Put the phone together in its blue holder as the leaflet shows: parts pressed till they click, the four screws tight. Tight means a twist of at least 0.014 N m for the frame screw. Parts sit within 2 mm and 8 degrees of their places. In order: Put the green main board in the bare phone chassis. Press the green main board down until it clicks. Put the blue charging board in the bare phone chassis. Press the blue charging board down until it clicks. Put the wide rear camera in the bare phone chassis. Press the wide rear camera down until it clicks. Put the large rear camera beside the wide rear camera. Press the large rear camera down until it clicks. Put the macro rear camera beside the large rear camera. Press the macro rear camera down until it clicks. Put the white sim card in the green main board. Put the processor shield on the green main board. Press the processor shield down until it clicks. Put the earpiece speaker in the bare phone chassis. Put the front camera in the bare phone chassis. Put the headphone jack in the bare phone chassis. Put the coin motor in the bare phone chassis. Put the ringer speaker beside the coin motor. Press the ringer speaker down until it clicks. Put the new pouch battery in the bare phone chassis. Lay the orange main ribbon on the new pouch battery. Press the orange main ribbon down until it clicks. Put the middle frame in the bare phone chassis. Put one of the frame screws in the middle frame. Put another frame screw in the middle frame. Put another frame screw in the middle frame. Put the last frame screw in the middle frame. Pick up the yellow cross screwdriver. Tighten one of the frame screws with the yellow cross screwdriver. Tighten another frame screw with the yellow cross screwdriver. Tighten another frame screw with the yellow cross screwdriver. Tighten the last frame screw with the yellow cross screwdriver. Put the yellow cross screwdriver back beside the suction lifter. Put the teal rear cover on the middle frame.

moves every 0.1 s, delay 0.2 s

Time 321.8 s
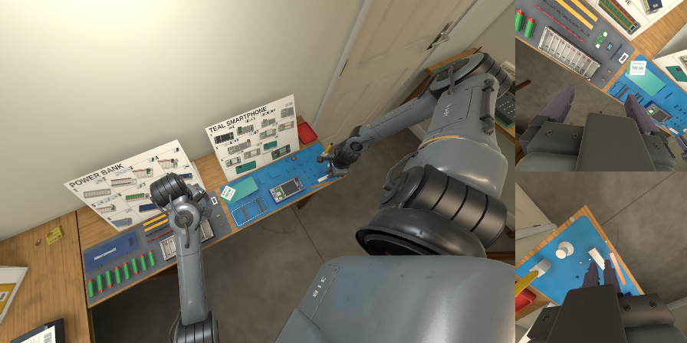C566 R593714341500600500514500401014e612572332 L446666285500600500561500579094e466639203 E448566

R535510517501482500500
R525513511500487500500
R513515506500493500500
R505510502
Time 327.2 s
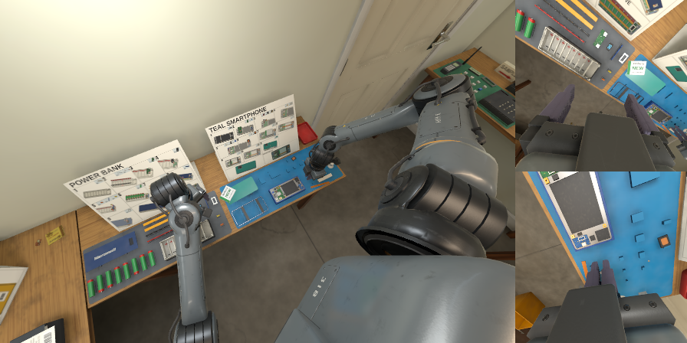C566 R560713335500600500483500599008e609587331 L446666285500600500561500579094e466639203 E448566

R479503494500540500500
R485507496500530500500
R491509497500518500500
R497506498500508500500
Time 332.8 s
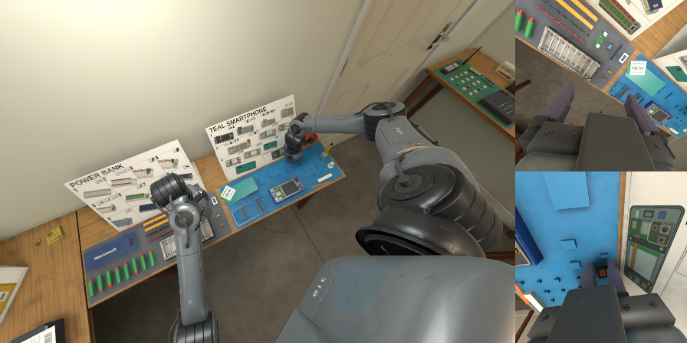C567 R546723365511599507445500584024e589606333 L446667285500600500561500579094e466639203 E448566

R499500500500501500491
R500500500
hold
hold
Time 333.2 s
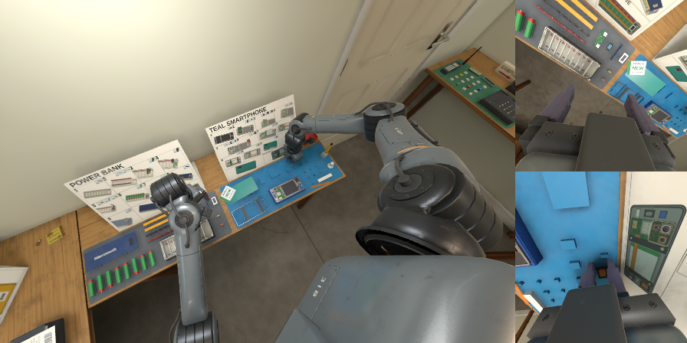C566 R546723365511599507446500584024e588606333 L446667285500600500561500579094e466639203 E448566

hold
hold
hold
R500500500500500500496
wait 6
R500492499500498500500
R501485496499495501500
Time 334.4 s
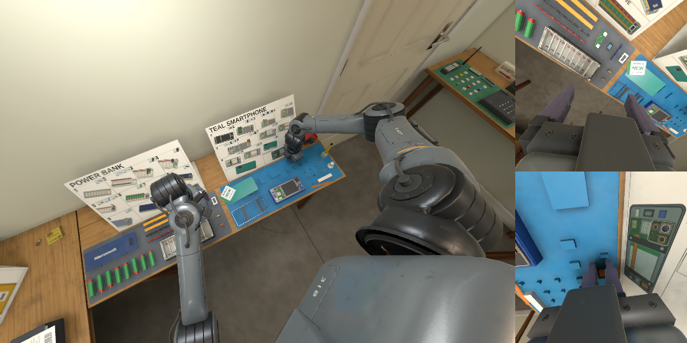C566 R546723365511599507446500584018e589606333 L446667285500600500561500579094e466639203 E448566

R502482489498486502500
R503483481496475504500
R503487475494468505500
R504492473493465505500
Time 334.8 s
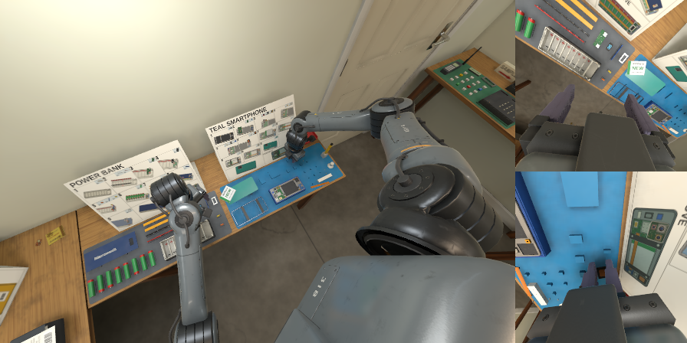C566 R546717361507599507433500575018e595599334 L446667285500600500561500579094e466639203 E448566

R503495471492463504500
R503497471491463503500
R504499471491463502500
R504499471491462501500
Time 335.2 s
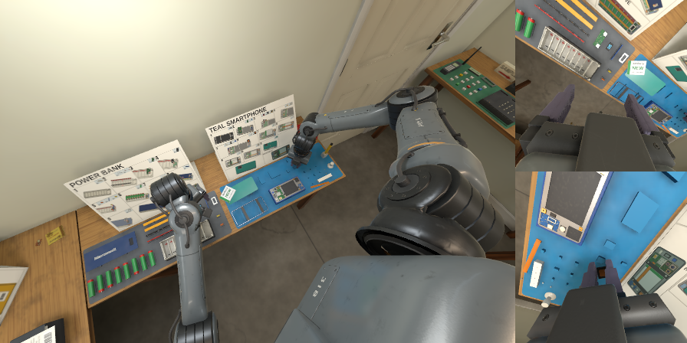C566 R548713349500600497404501529018e600593334 L446667285500600500561500579094e466639203 E448566

R503499471491463499500
R502500473492466498500
R502504480494475498500
R502506489496485499500
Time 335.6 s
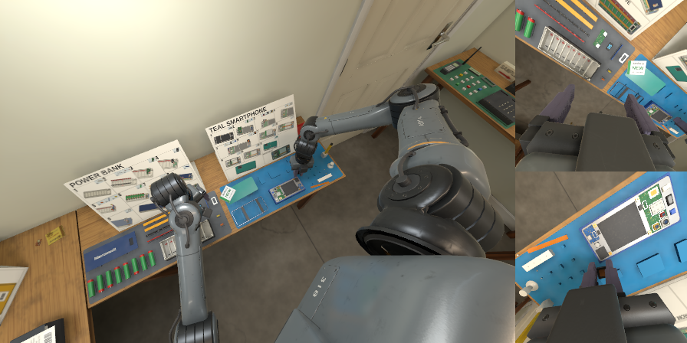C566 R549713336505599485404500473018e598594335 L446667285500600500561500579094e466639203 E448566

R501505495498493499500
hold
hold
hold
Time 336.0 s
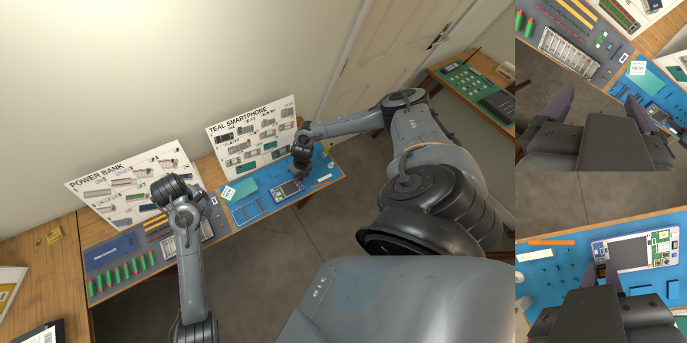C567 R550715332510598481411500454018e596597335 L446667285500600500561500579094e466639203 E448566

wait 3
R500504500
R500508500
R500506499
R500502500500500500510
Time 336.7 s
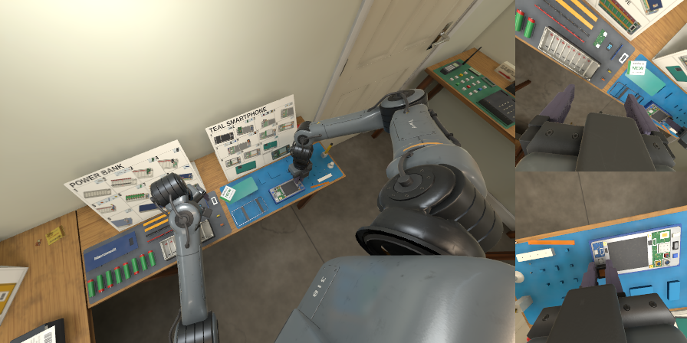C566 R550716332510598481411500454018e596598334 L446667285500600500561500579094e466639203 E448566

R500500501500500501506
hold
hold
hold
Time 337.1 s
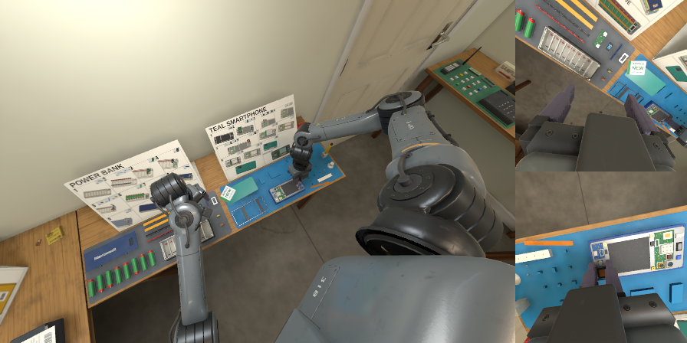C566 R550717332509598481411500454028e596598334 L446667285500600500561500579094e466639203 E448566

hold
hold
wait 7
R501497501502500500500
R502494503505500502500
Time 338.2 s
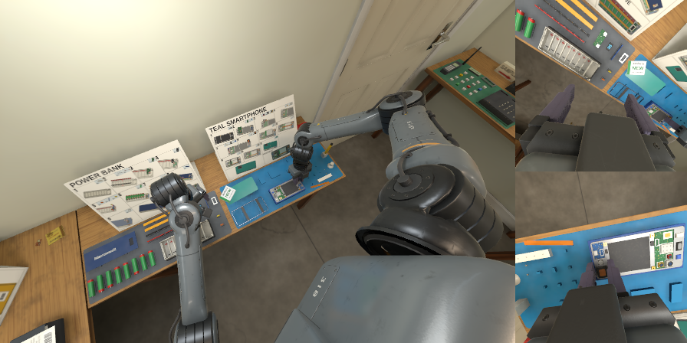C566 R550717332509598481411500454024e596598334 L446667285500600500561500579094e466639203 E448566

R505496508510500505500
R507499512514500507500
R506504508511500506500
R503507503505500503500
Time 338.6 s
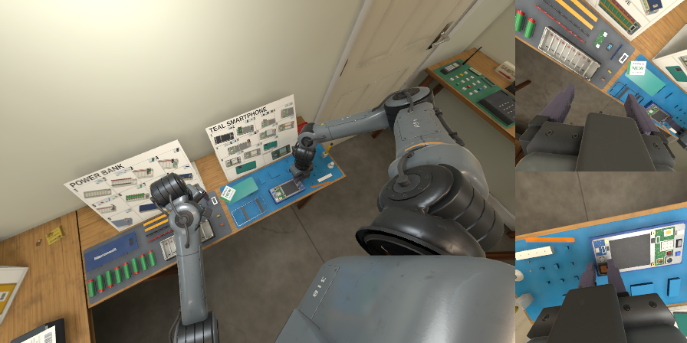C566 R551716335504600492411500454024e601592334 L446667285500600500561500579094e466639203 E448566

R500509501502500501500
R499509500
R499509500
hold
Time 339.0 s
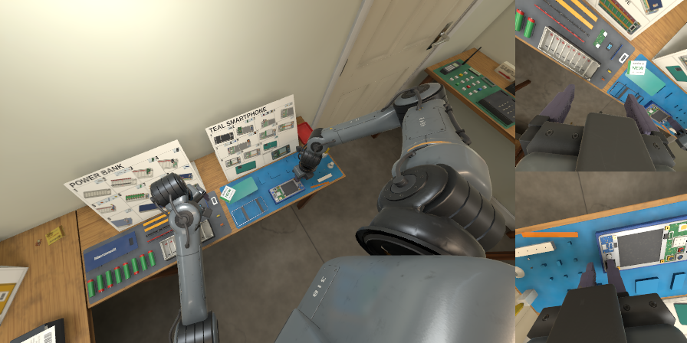C566 R553718336500600500411500454024e603592333 L446667285500600500561500579094e466639203 E448566

hold
R499500500 L495500496
R497492499501502499500 L490501493
R484485497501505499500 L484503488e503505492
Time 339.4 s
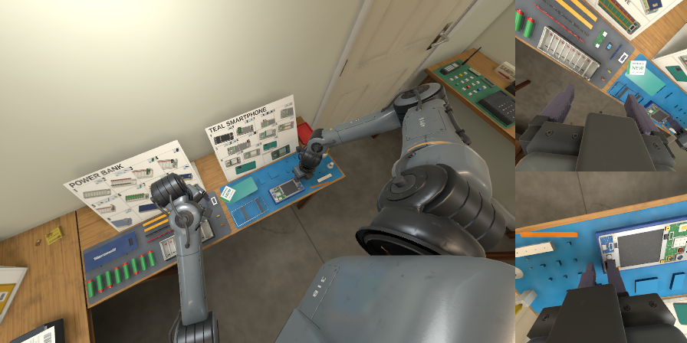C566 R553717336500600500411499454024e603592333 L445667285500600500561500579094e466640202 E448566

R474483495502508499500 L481503487e507506491
R480490496 L486502490e507504495
R493497498501502500500 Le507501499
R501500501500501500539
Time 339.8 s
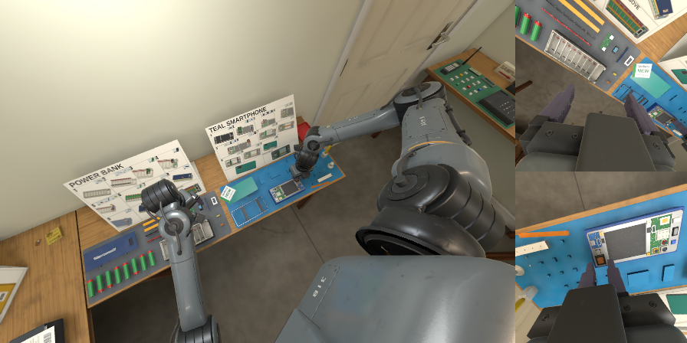C566 R544712334500600502408501462024e601592334 L438668280500600500561500579094e468641200 E448566

R486500497501505500500 L494502496e504501498
R462499492502511499500 L482504487
R448500488502515499500e466531502 L475504482
R446501488503516499500e460532501 L475504482e499503493
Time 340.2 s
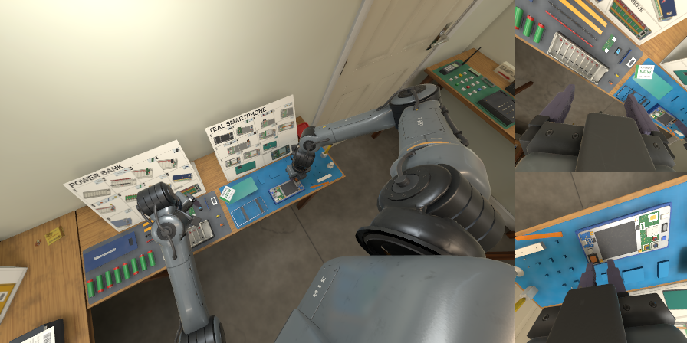C566 R537712333501600503405502470024e597597334 L435669277500600500561500579094e469642198 E448566

R449501489504516498500 L478505484e503503496
R449501489503516498500 L480505485e503502497
R447501489503516498500 L482503487e501501498
R447501489503515498500 L487502491e500500499
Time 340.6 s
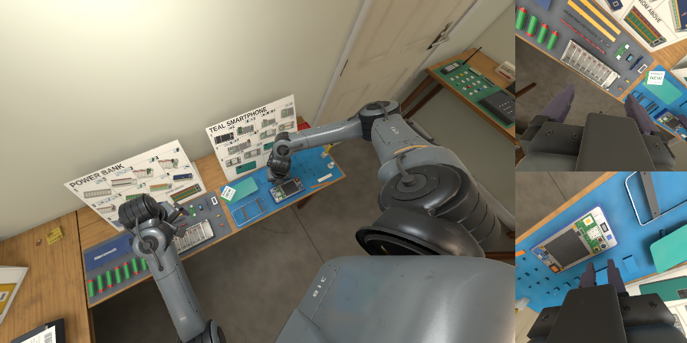C566 R515712328504600507400505494033e578611333 L425671270500600500561500579094e470643196 E448566

R448501488502515498500e440515491 L493502495
R449501488502516497500e435503494
R448501489503516497500e432495493
R448501489503516497500e432490488
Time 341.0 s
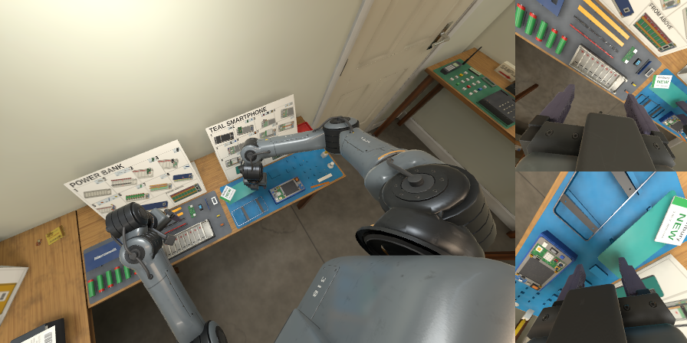C567 R494712323509599508401508515063e552618329 L421672267500600500561500579094e470643196 E448566

R451504490502515498500e437492480
R455507491502514498500
R467511493501510498500
R480514495501506499500
